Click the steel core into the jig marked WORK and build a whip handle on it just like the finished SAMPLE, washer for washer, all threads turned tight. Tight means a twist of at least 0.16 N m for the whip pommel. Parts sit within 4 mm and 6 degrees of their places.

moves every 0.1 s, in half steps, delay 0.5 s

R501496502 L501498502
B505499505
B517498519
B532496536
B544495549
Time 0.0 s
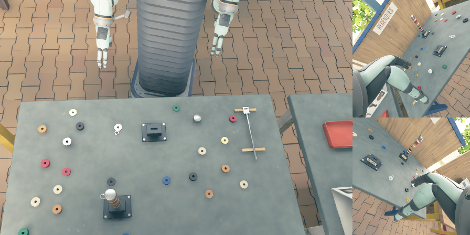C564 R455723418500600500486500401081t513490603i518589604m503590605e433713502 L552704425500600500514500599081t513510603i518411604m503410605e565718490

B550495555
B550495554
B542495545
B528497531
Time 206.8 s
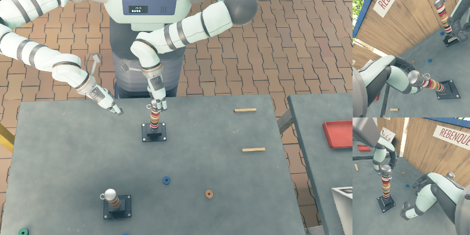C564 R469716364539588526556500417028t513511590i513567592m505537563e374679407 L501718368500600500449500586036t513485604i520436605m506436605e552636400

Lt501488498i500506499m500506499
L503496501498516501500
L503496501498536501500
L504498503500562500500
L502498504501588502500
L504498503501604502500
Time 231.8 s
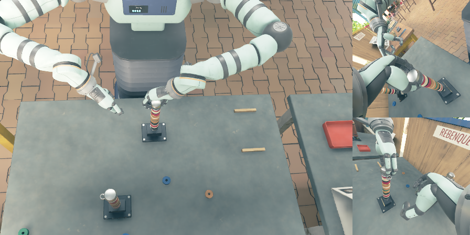C564 R470716364539588526556500417028t513511590i513567592m505537563e374679407 L502720368500600500600500502029t515481604i520438605m505440605e588666401

L504498507500536500500t490477493i499513497m501509497
L503498505500520500500t488478493
Lt486479493
Li500510498
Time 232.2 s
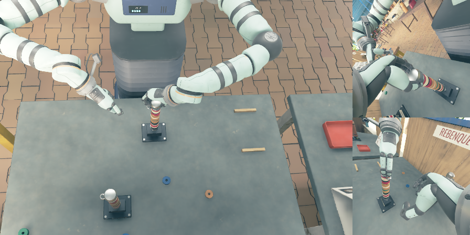C564 R469716364539588526556500417028t513511590i513567592m505537563e374679407 L501720367500600500591500459028t520480604i520438605m504441605e580673396

L500498500499502498500t487479493i500509498
Lt495485496i500507499m501508498
L500498500500500500500t496495499i499502499m500503499
L500498500500496500500t500501500i499499500m500499500
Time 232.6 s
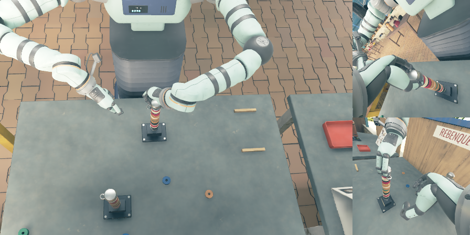C564 R470716365539588526556500417028t513511590i513567592m505537563e374679407 L501720368499600500580501441028t520480604i520440605m504440605e577674395

L500498500499490498500t499501500i499499500
L502498499499480498500t499502500i499498500m500498500
L503498501500460500500t499502500i500498500m500498500e528488511
L503498501500444500500t498506500i500496500m500495500
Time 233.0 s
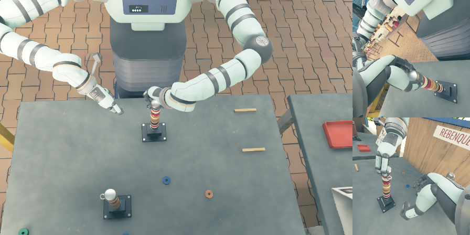C564 R470716365539588526556500417028t513511590i513567592m505537563e374679407 L501720368499600500580501440028t520481604i521440605m504440605e577674395

L504496503500452500500t496505500i500495500m501496500
L502494504499472503500t495503500i500497500m501498500
L502496504499488503500t495500500i500499500
L501498502500496500500i500501500
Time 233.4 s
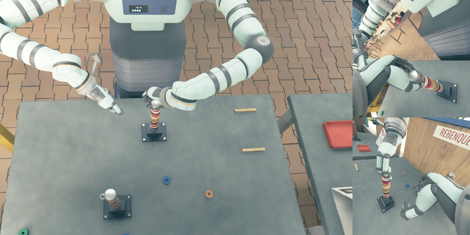C564 R470716364539588526556500417028t513511590i513567592m505537563e374679407 L501720368500600500587500451033t520483604i520437605m504438605e580672396

hold
Lt499497500i500502500m500503500
Lt499496499m500502499
Lt500486497i500506499m500507498
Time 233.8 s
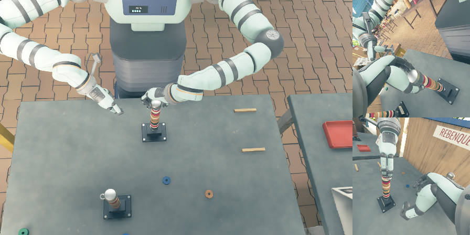C564 R470716365539588526556500417028t513511590i513567592m505537563e374679407 L501719368499600500598501479041t515488605i520433605m505434606e585670399

Lt500499500i500501500m500501500
Lt501491499i500505500m500505499
Lt501486497i499507499m500507498
Lt501482496i499509499m500509498
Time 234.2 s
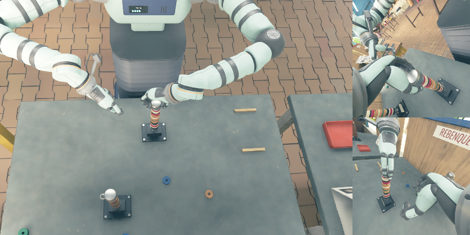C564 R470716364539588526556500417028t513511590i513567592m505537563e374679407 L501720368500600500598500479039t513486605i520434605m505435605e585670399

Lt503473491i499513497m500513496
L502496504500502500500t503471489i499514496m500514495
L502496504500512500500t503469488i498517496m500516495
L499498503500522500500t503469488m499517494
L500496504500528500500
L500498504500530500500
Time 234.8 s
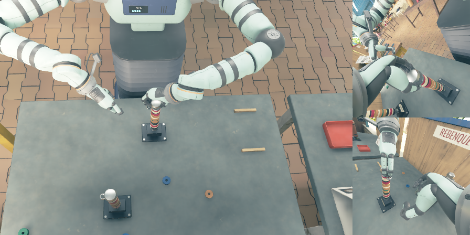C564 R470716364539588526556500417028t513511590i513567592m505537563e374679407 L501720368500600500598500479030t513481604i520438605m505439605e585670399

L500498504498530501500t500470488m501514495
L503498505498530501500t498471489i499515496m501512495
L503498505500530500500t495472490m502511496
L501498506500528500500
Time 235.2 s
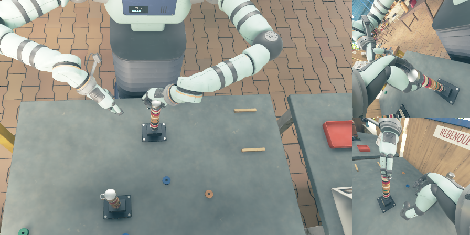C564 R470716364539588526556500417028t513511590i513567592m505537563e374679407 L501720368500600500594500466029t516480604i519438605m504441605e583671398

L504498507500518500500t491473490
Lt489474490i500515496
Lt487474490
Lt486474490m502510496
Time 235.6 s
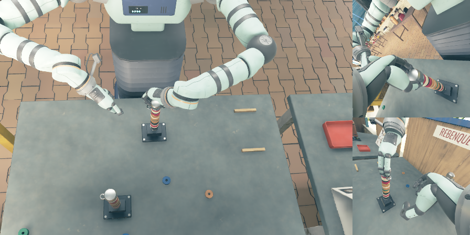C564 R469716364539588526556500417028t513511590i513567592m505537563e374679407 L501720367499600500584501447028t521480604i519438605m503442604e578673395

Lt491479494i500511498m501508498
L504498507499502498500t496493499i500504500m501503500
L504498507499498498500t500501500i500499500m500499500
L504498507500492500500t500501500i500499500
L504498504502482499500t500501500i500498500m500498500e512494505
L504498504502462499500t500501500i500497500m500498500
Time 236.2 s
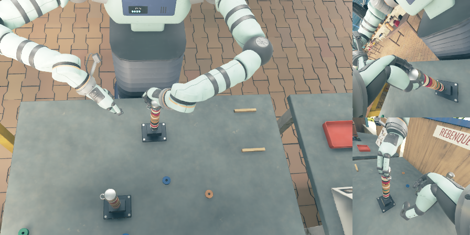C564 R469716364539588526556500417028t513511590i513567592m505537563e374679407 L501720367499600500581501442028t522480604i519438605m503442605e577674395

L504498503500446500500t499505500i500496500m500496500
L503498501498454501500t495505500i500498500m501495500
L503496501499472503500t493504500i501500500m502496500
L501496502501486502500t493501500m502498500
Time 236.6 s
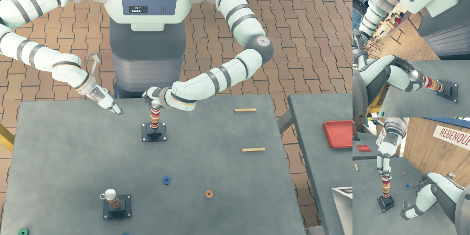C564 R470716364539588526556500417028t513511590i513567592m505537563e374679407 L501719368500600500585500448032t522483604i519436605m503440605e579673396

L501498502
hold
Lt498497500i500503500m500503500
Lt499495500i500502500m500502500
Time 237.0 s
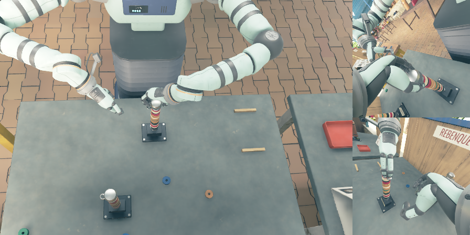C564 R470716365539588526556500417028t513511590i513567592m505537563e374679407 L501719368500600500597500477041t518487604i519433605m504435605e585670399

Lt500485498i499507499m500507498
Lt500498500i500501500m500501500
Lt501489498i500507499m500506499
Lt502477493i499513497m500511497
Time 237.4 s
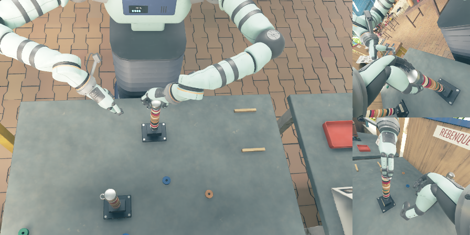C564 R470716364539588526556500417028t513511590i513567592m505537563e374679407 L501720368499600500598501479040t513487604i520434605m505435605e585670399

L500498504500502500500t503469489i498517496m500515495
L500496504500512500500
L501496502500524500500t503468488i498518496m499516495
L501496502500528500500
L500496504500528500500i499518495
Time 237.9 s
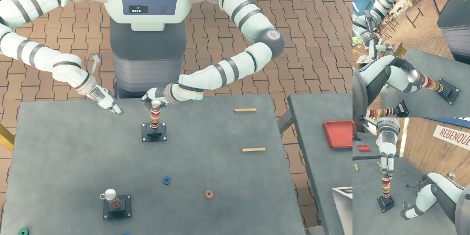C564 R470716364539588526556500417028t513511590i513567592m505537563e374679407 L501720368499600500598501479030t513481604i520438605m505439605e585670399

L500498504498530501500t500470488m501514495e477502489
L502498504498530501500t497472490i499516496m501511496
L503498505499530498500t495475491i499514496m502509496
L504498507499528498500t492477493i499513497m502508497
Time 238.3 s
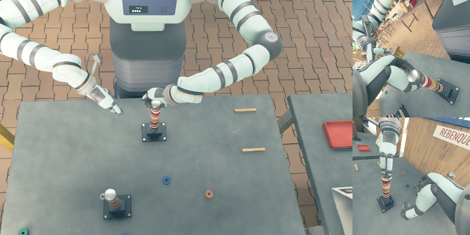C564 R470716364539588526556500417028t513511590i513567592m505537563e374679407 L501720368500600501594501466029t516480604i519438606m504441605e583672398

L504498507500518500500t490478493m502507497
Lt488478493
hold
Lt487477492m501509497
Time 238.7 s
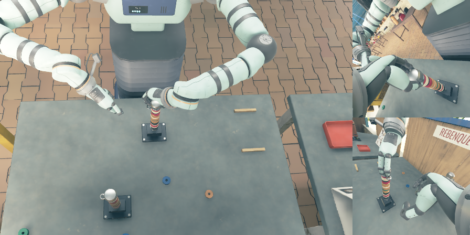C564 R469716364539588526556500417028t513511590i513567592m505537563e374679407 L501720367500600500585500447028t520481604i520438605m503442605e578672395

Lt496482495i499509498m501508498
Lt498494499i500503499m500504499
Lt502501500i500499500m500501500
Lt501502500i500498500m500499500
